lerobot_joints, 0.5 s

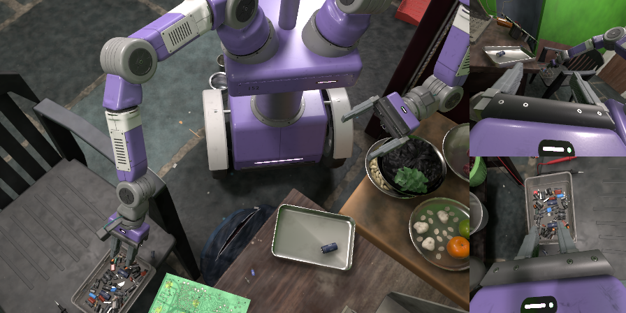R joints 46 59 18 80 71 -22 86, 557 -509 569, 46 -32 -83, -57 -82 0, 37. L joints 14 26 -7 129 85 71 25, 425 80 865, 38 -92 -7, -92 -39 12, 94. Torso joints 24. Camera 890 -251 1739, -45 5 -89, 10 99 0
{"right_j1.pos": 46.1, "right_j2.pos": 58.7, "right_j3.pos": 17.7, "right_j4.pos": 79.8, "right_j5.pos": 71.5, "right_j6.pos": -22.4, "right_j7.pos": 86.2, "right_grip.pos": 40, "left_j1.pos": 14.0, "left_j2.pos": 26.3, "left_j3.pos": -6.9, "left_j4.pos": 129.3, "left_j5.pos": 85.2, "left_j6.pos": 70.7, "left_j7.pos": 25.0, "left_grip.pos": 100, "t1.pos": 24.0}

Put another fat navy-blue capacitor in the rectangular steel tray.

{"right_j1.pos": 46.7, "right_j2.pos": 64.6, "right_j3.pos": 17.1, "right_j4.pos": 74.4, "right_j5.pos": 68.4, "right_j6.pos": -22.0, "right_j7.pos": 88.7, "right_grip.pos": 40, "left_j1.pos": 14.0, "left_j2.pos": 26.3, "left_j3.pos": -6.9, "left_j4.pos": 129.3, "left_j5.pos": 85.2, "left_j6.pos": 70.8, "left_j7.pos": 25.0, "left_grip.pos": 100, "t1.pos": 24.1}
